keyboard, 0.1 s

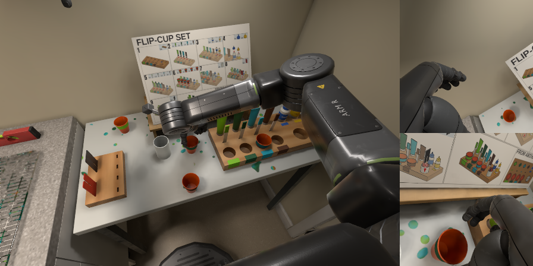R -31 526 419, 0 100 0, 44 0 90, 70, tips 15 4 125, 24 89 125, 6 89 125, -10 40 66, -21 40 59. L -260 105 455, 0 100 0, 29 0 -96, 96, tips 15 12 123, 21 -106 124, 4 -106 125, -13 -107 122, -28 -104 102. Base. Head -17 50. Camera 618, 0 77 64, 100 0 0

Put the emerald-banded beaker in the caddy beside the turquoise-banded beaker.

R> f8 s1
